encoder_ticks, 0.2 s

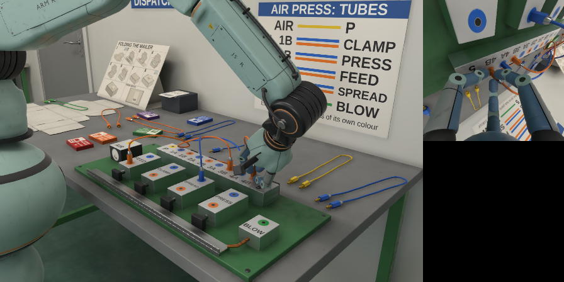R joints 69 58 76 45 74 -142, 305 -442 63, 44 50 -74, 52 53 67, 10, tips 0 -18 147, 10 4 146, -10 6 146. Torso joints 292. Base. Camera -382 -778 406, 78 52 -34, 55 -83 0
2831,2713,2918,2557,2885,435,10,0,-18,147,10,4,146,-10,6,146,292,0,0,2048

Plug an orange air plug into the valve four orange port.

2831,2709,2921,2557,2885,435,9,0,-19,147,11,5,146,-11,7,146,292,0,0,2048
